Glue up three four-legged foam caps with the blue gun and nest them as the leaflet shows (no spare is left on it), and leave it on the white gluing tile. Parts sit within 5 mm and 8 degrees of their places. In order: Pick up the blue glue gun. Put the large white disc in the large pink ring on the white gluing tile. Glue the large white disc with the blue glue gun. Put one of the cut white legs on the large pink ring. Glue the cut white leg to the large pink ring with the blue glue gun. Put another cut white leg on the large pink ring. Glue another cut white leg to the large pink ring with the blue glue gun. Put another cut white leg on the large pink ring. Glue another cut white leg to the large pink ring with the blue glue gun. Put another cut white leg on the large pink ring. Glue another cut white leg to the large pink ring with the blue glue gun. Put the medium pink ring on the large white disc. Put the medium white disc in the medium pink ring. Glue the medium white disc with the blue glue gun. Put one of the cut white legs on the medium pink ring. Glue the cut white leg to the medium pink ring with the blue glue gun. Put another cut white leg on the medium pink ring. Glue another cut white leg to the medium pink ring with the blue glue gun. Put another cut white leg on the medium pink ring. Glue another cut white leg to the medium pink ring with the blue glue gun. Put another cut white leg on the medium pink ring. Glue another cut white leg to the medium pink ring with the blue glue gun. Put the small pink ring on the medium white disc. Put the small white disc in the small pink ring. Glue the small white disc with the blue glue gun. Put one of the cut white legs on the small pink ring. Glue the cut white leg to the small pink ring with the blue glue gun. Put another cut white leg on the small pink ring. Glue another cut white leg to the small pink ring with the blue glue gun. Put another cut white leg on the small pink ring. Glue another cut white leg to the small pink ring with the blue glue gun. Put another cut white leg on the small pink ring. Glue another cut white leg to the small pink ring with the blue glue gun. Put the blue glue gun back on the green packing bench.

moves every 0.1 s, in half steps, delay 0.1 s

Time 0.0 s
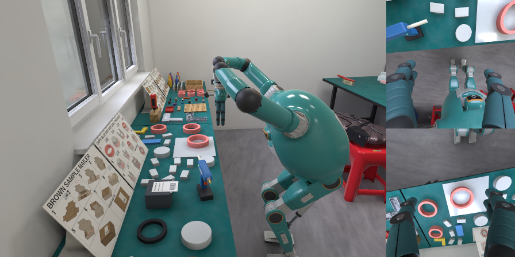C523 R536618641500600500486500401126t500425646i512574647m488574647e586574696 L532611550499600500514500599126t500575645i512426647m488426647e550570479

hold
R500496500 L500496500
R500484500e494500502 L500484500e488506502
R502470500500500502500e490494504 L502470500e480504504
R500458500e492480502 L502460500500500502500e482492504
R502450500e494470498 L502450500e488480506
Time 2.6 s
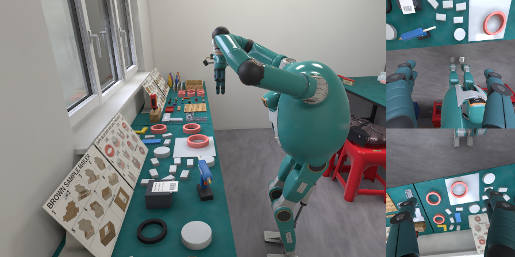C523 R536580641500600500486500401126t500425646i512574647m488574647e589543690 L532573550499600501514499599126t500575645i512426647m488426647e552546484

E472504
E439509
L500498500 E407513
E384516
E379517
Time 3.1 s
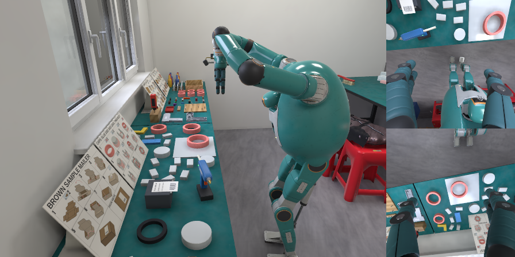C523 R536580641500600500486500401126t500425646i512574647m488574647e589543690 L531573550499600501514499599126t500575645i512426647m488426647e552546484

E392515
E421511
hold
hold
hold
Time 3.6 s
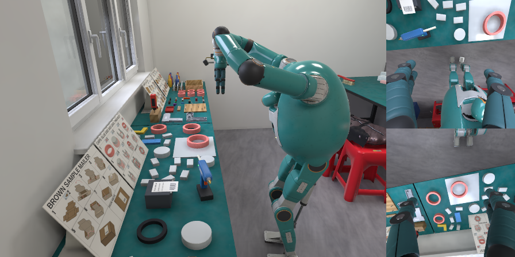C523 R536580641500600500486500401126t500425646i512574647m488574647e589543690 L531573550499600501514499599126t500575645i512426647m488426647e552546484

hold
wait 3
E495500
E478500
E460500
E454500
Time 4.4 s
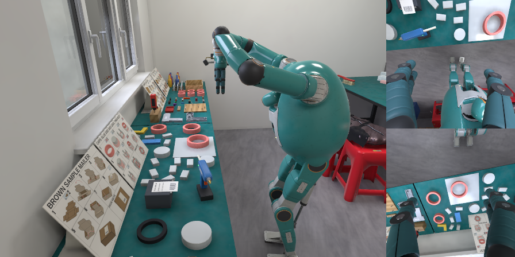C523 R536580641500600500486500401126t500425646i512574647m488574647e589543690 L531573550499600501514499599126t500575645i512426647m488426647e552546484

E466500
hold
hold
hold
hold
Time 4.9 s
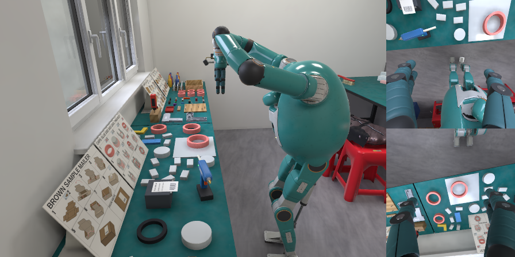C523 R536580641500600500486500401126t500425646i512574647m488574647e589543690 L531573550499600501514499599126t500575645i512426647m488426647e552546484

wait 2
E503500
E521499
E552496
E586493
E610491
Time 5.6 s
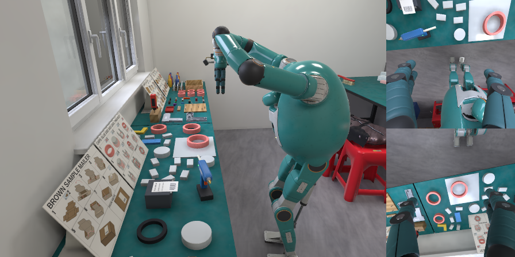C523 R536580641500600500486500401126t500425646i512574647m488574647e589543690 L531573550499600501514499599126t500575645i512426647m488426647e552546484

E618491
E606492
E577495
hold
hold
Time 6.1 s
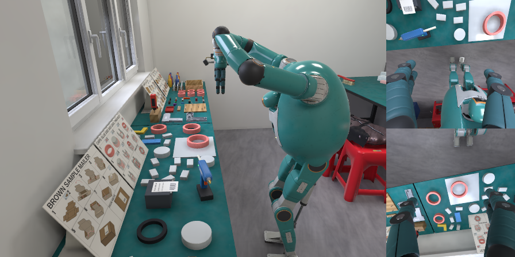C523 R536580641500600500486500401126t500425646i512574647m488574647e589543690 L531573550499600501514499599126t500575645i512426647m488426647e552546484

hold
hold
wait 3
E508500
E530501
E563503
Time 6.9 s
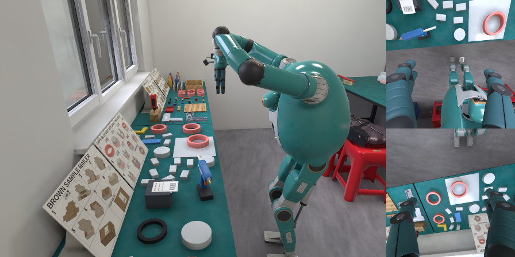C523 R536580641500600500486500401126t500425646i512574647m488574647e589543690 L532573550499600501514499599126t500575645i512426647m488426647e552546484

E596506
E620508
E630508
E624507
E602506
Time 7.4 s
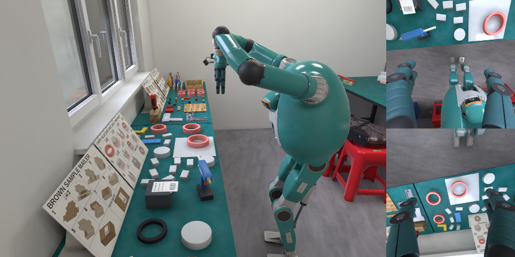C523 R536580641500600500486500401126t500425646i512574647m488574647e589543690 L531573550499600501514499599126t500575645i512426647m488426647e552546484

E567504
hold
hold
hold
hold
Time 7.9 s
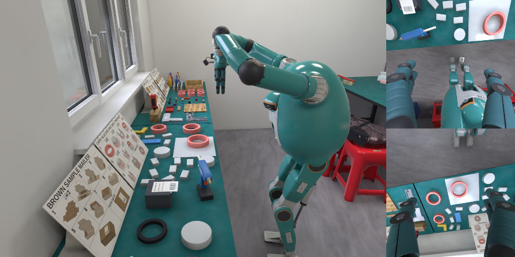C523 R536580641500600500486500401126t500425646i512574647m488574647e589543690 L532573550499600501514499599126t500575645i512426647m488426647e552546484

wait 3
E489499
E464498
E430496
E398494
E376493
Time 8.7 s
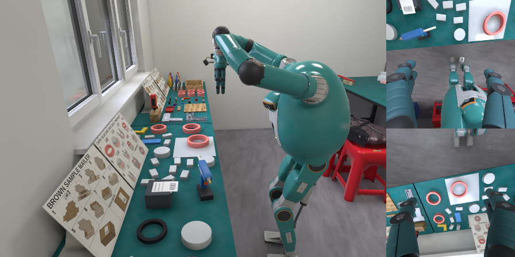C523 R536580641500600500486500401126t500425646i512574647m488574647e589543690 L532573550499600501514499599126t500575645i512426647m488426647e552546484

E370492
E379493
E404494
E439496
hold
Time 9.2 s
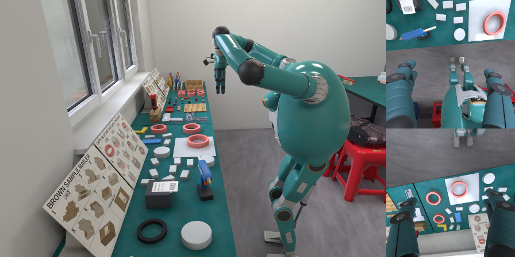C523 R536580641500600500486500401126t500425646i512574647m488574647e589543690 L532573550499600501514499599126t500575645i512426647m488426647e552546484

hold
hold
hold
hold
hold
R503506505499492502500e513494509 L512502514507498494500t500497500i500503500m500503500e504492499
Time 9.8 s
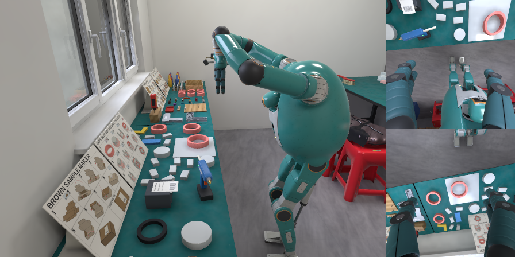C523 R536580641500600500486500401126t500425646i512574647m488574647e589543690 L532573550499600501514499599126t500575645i512426647m488426647e552546484

R507512511497482505500e522492515 L524504529513494486500t500488500i500512500m500512500e507486496
R508516516498474507500e526498520 L538504542522492480500t500488500i500512500m500512500e509484494
R508516516498466509500 L547504554529488474500t500490500i500511500m500511500e506496490
R508518515499456511500 L554502565535482468500t500493500i500511500m500511500e498514492
R508518516499446513500 L556492574540478461500t500494500i500511500m500511500e492530494
